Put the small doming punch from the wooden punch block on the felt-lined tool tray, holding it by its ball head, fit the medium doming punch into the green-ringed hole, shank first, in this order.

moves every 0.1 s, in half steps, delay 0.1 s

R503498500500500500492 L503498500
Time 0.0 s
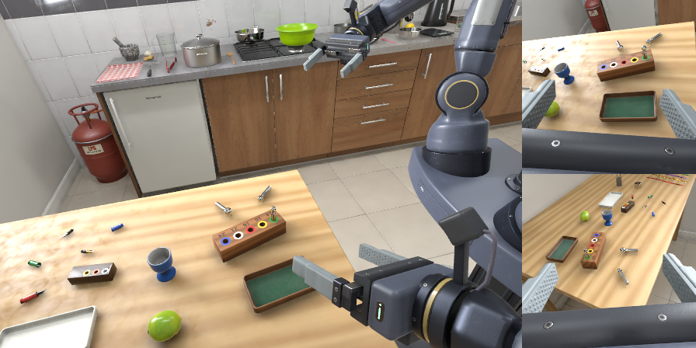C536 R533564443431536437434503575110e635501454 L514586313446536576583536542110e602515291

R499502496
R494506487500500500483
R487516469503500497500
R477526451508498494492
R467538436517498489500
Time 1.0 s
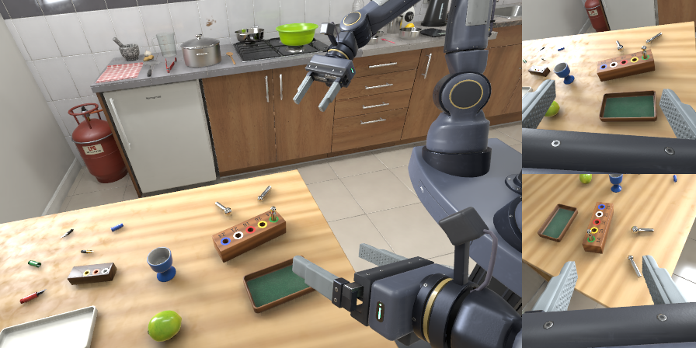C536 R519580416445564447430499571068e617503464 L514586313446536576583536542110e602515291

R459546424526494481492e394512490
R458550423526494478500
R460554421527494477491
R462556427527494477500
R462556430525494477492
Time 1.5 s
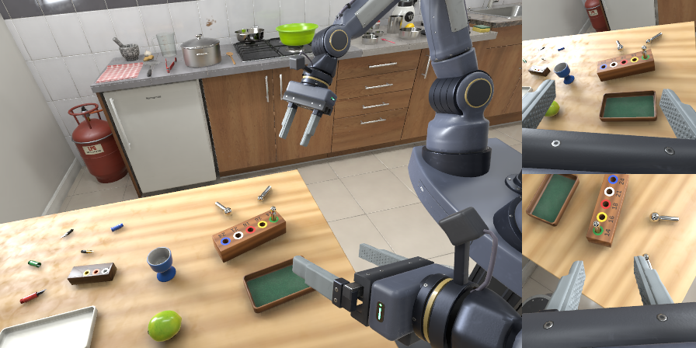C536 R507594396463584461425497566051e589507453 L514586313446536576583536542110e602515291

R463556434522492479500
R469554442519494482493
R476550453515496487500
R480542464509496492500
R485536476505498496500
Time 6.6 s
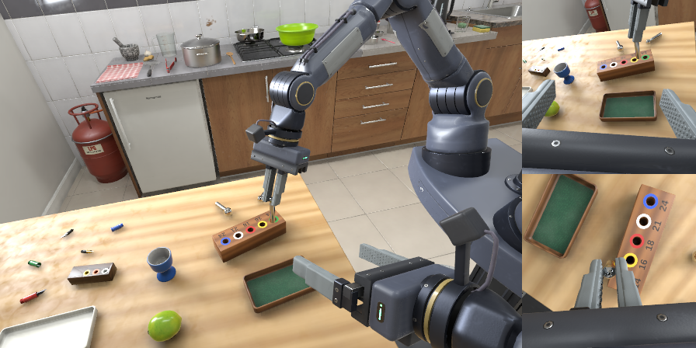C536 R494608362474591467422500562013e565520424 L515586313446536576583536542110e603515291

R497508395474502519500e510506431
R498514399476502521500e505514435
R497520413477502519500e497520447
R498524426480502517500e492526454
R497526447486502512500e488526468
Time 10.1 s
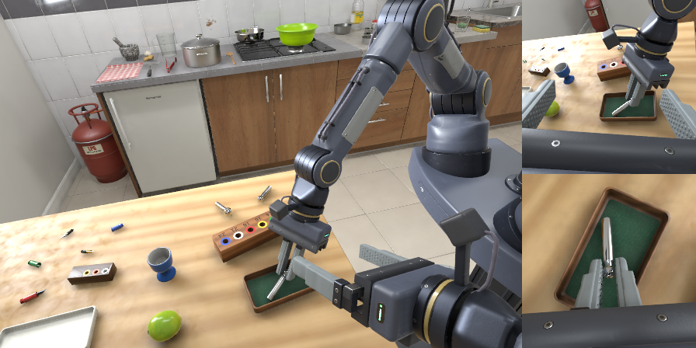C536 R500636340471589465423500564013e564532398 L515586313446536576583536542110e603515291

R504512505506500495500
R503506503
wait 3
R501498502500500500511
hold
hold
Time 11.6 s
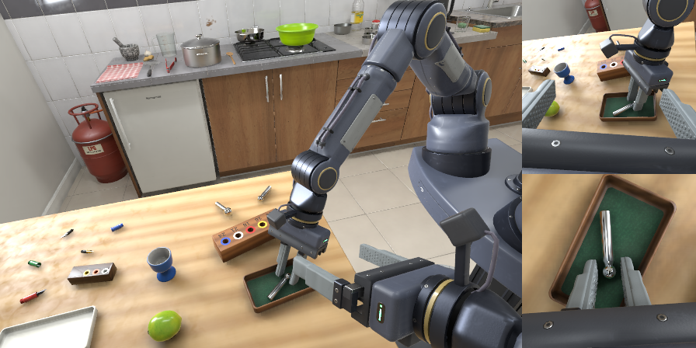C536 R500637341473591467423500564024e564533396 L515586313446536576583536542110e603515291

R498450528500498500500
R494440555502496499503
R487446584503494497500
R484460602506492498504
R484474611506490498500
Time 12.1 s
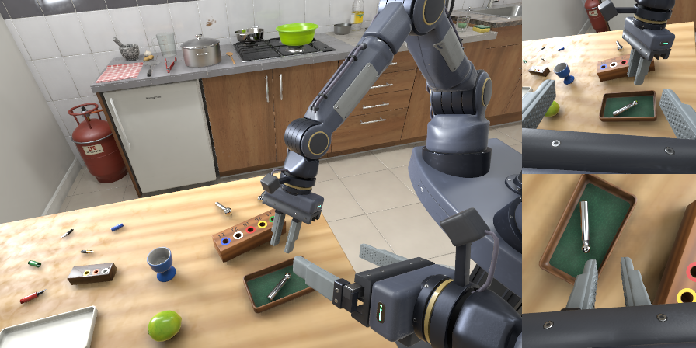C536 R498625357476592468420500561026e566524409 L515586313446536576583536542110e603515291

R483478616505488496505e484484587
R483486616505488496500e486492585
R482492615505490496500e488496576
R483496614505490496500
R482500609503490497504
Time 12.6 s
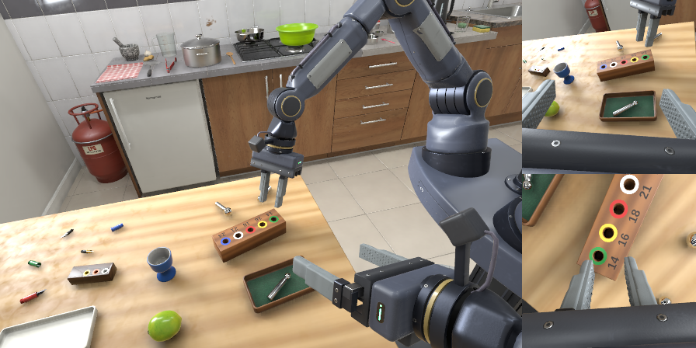C536 R493621390482594470414500551035e563521430 L515586313446536576583536542110e602515291

R483506598503492497500
R486508583503494497500
R487512568502494499500
R490516547
R495516528
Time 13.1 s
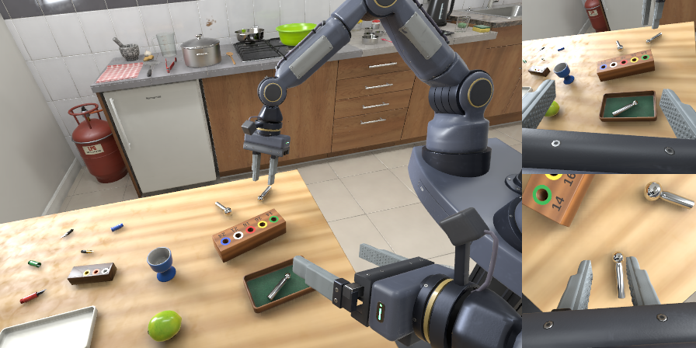C536 R489624407485594470412501547035e561524441 L515586313446536576583536542110e602515291

R496514511
R498508504
hold
hold
hold
R499512496503500500497
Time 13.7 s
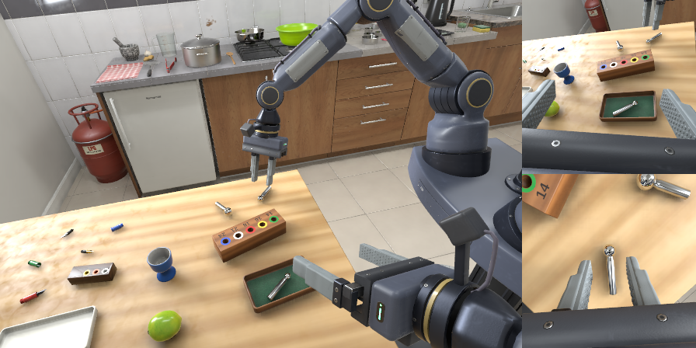C536 R489627409485594470412500547035e560525442 L515586313446536576583536542110e602515291

R495526491503500500496
R494538487
R494544487500500500497
R495540488
R495530491498500501497
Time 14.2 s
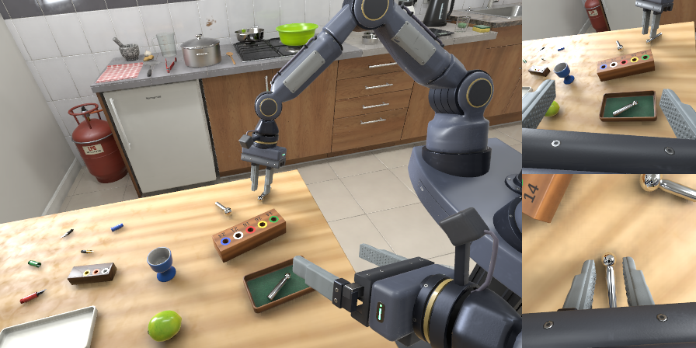C536 R487635406485595472412500547028e555531439 L515586313446536576583536542110e602515291

R498520494
R500514497
hold
hold
R501498502500500500497
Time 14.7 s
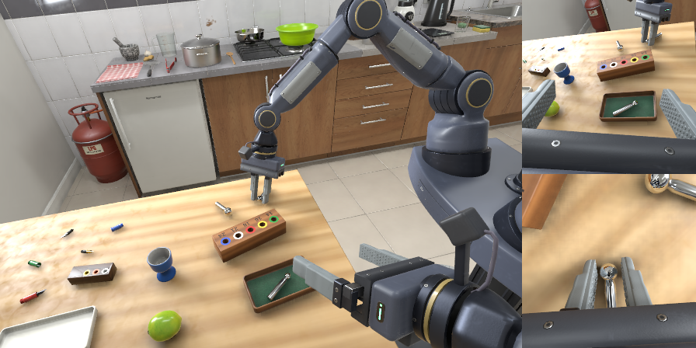C536 R486639405485595471412500547025e553533438 L515586313446536576583536542110e602515291

R503498500500500500496
hold
R501498502500500500497
hold
R503500503500500500497
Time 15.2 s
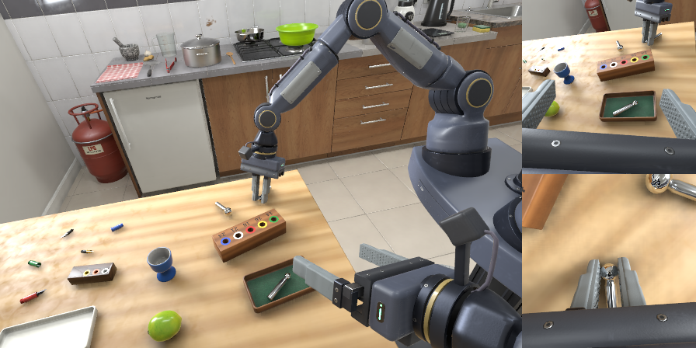C536 R486639405485595471412500547018e553533438 L515586313446536576583536542110e602515291

hold
hold
R501500502500500500496
R501500502500500500509
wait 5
R501494502
R501486502
R503472503
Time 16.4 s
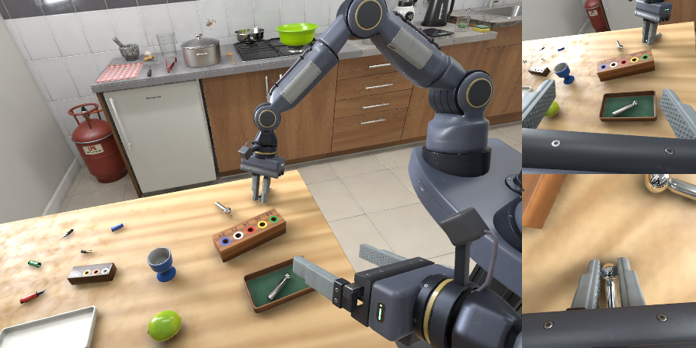C536 R486638405485595471412500547017e554532438 L514586313446536576583536542110e602515291

R505462506
R509460511
R509464514
R509470514
R509476514
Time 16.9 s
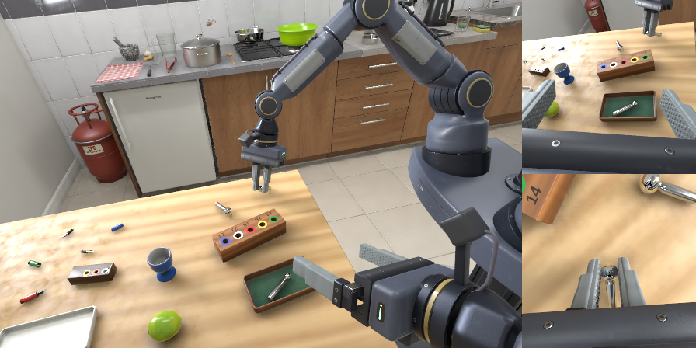C536 R488630407485595471412500547017e558527440 L515586313446536576583536542110e602515291

R506484510
R505490509
hold
hold
hold
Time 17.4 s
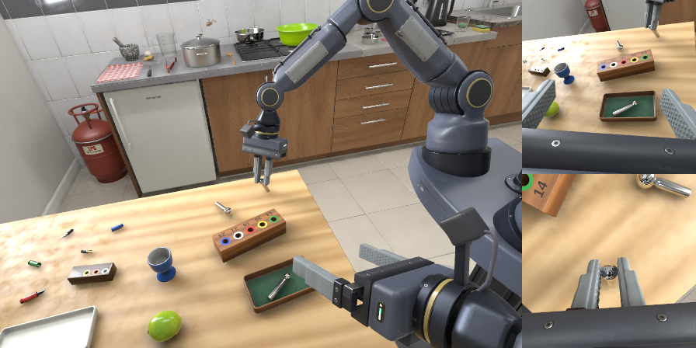C536 R489627409485595471412500547017e559525441 L515586313446536576583536542110e602515291

R501498502500500500490
hold
hold
hold
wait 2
R502492499
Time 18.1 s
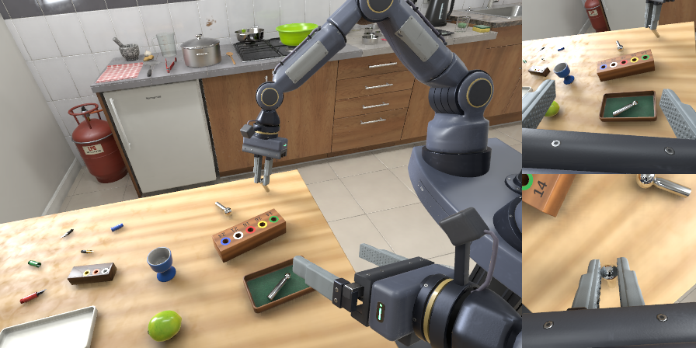C536 R489627409485595471412500547016e559526441 L515586313446536576583536542110e602515291

R502484499498500501500
R503472495495502504500
R507462489492504506500
R509452477488506510500
R510450463482508513500
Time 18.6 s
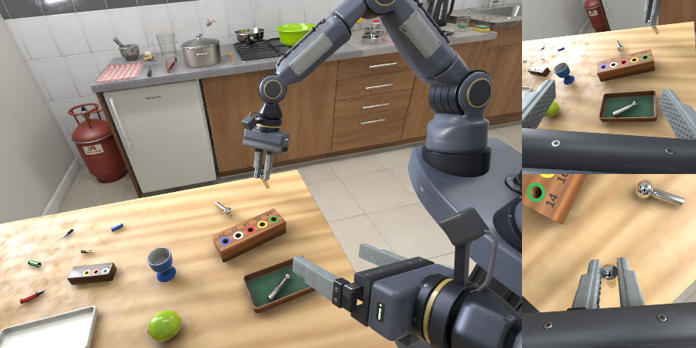C536 R490619405479591466413498550016e564521443 L515586313446536576583536542110e602515291

R513452447476512515500
R517458433471512519500
R518470425469512519500e516494534
R518478425469512519500
R516488432473510515500
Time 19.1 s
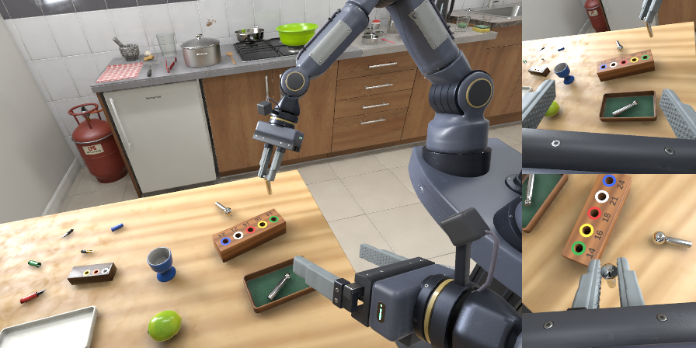C536 R493611389462577449419499559016e570518449 L515586313446536576583536542110e602515291

R516496439479508512500
R511506448488504508500
R508510459
R505512475
R504510489
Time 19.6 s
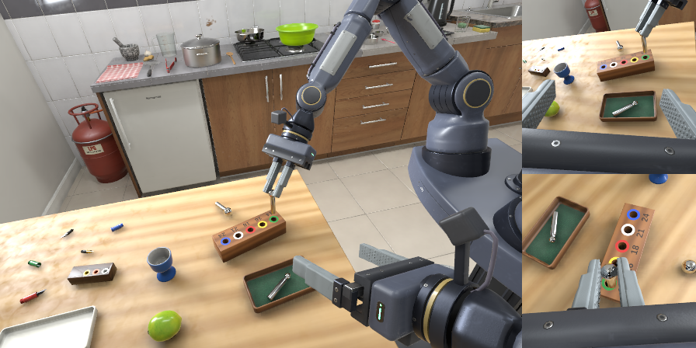C536 R495612376455570444421500562016e566521450 L514586313446536576583536542110e602515291

R503506497
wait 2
R501498502
R501498502498500501500
R501502502
R501506502497500500500
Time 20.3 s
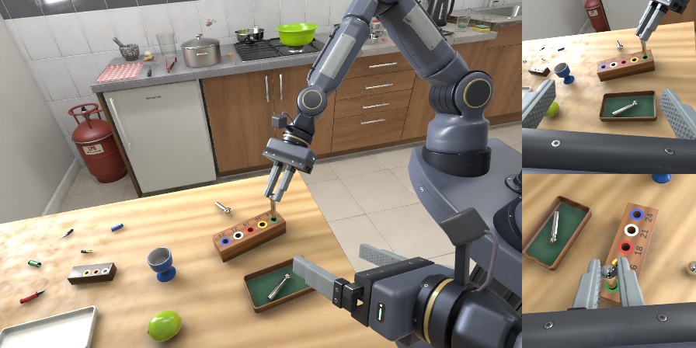C536 R495613376455569443421500562016e565522450 L515586313446536576583536542110e602515291

R501508502
R501508502
R501508502
R501508502
R501508502
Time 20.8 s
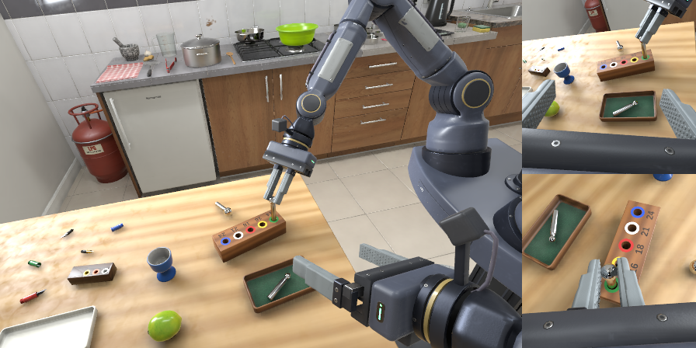C536 R495616376455569443421500562016e563524452 L515586313446536576583536542110e602515291

R503510500
R503510500
R501508502
R501508502
R501508502
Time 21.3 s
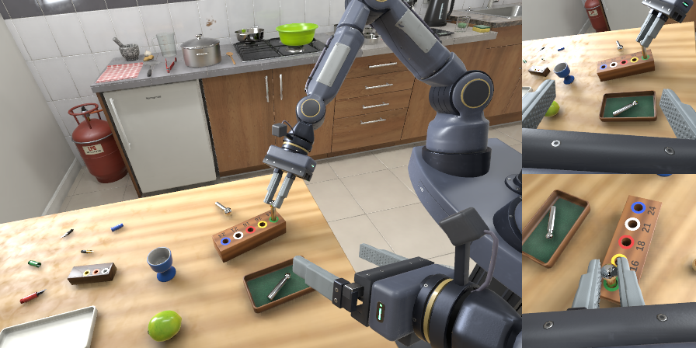C536 R495619376455569443421500562016e561526452 L515586313446536576583536542110e602515291

R501510502
R501510502
R503508500
R503508500
R503508500
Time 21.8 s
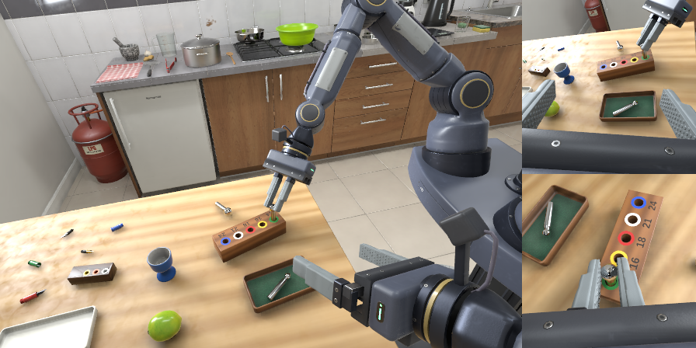C536 R495622376455569443421500562016e559529453 L515586313446536576583536542110e602515291

R501508502
R501504502
hold
hold
R501500502500500500516
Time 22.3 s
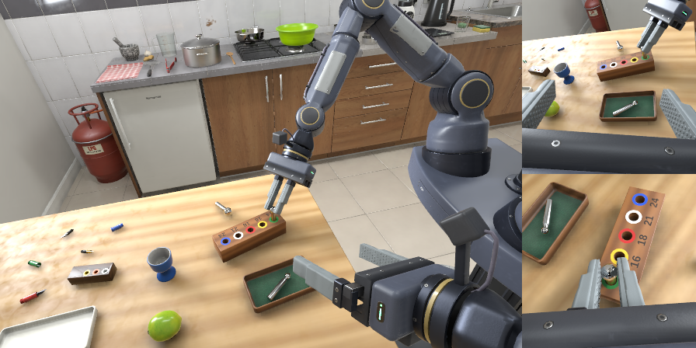C536 R495623376455568442421501562016e558530454 L515586313446536576583536542110e602515291

hold
hold
hold
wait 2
R503494503500500500509
R506484508
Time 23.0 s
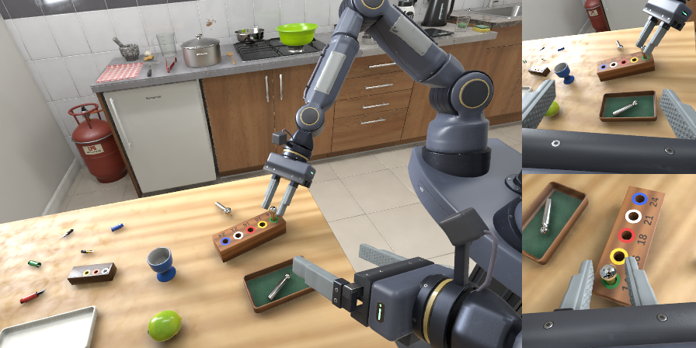C536 R495623376455569442421501562039e559530454 L515586313446536576583536542110e602515291

R510466512500500500510
R514446517
R518428521500500500509
R521412524
R519412526500500500509
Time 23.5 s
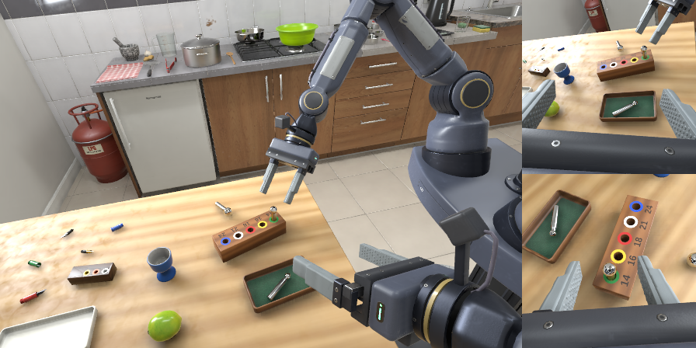C536 R498608380455569442421501562060e570518454 L515586313446536576583536542110e602515291

R515424521
R513444515
R508462509
R505478506
hold
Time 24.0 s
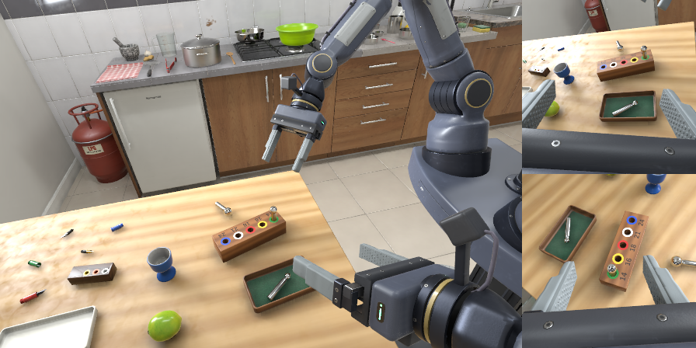C536 R501595383456569442421501562069e581510453 L515586313446536576583536542110e602515291

hold
hold
hold
hold
hold
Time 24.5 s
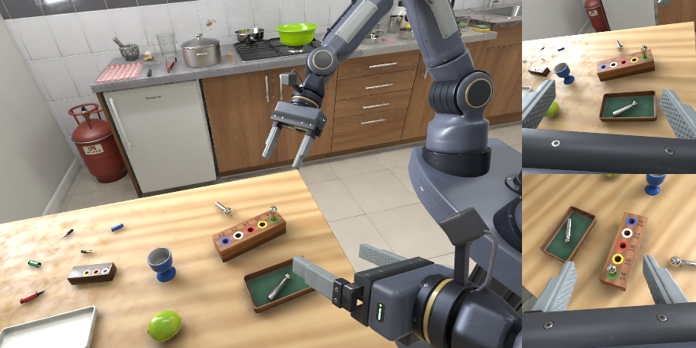C536 R501595384456569442421501562069e582510453 L515586313446536576583536542110e602515291

hold
hold
hold
hold
hold
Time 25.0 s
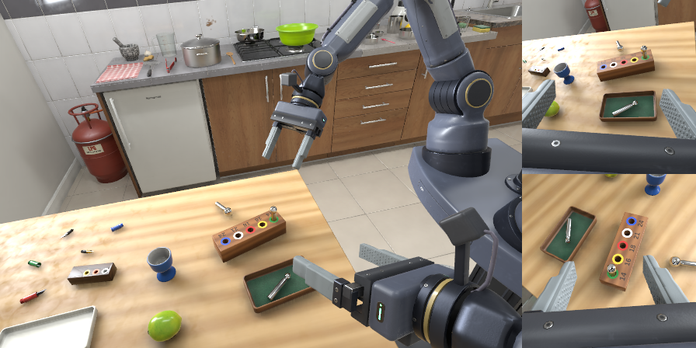C536 R501595384456569442421501562069e582510453 L515586313446536576583536542110e602515291

done
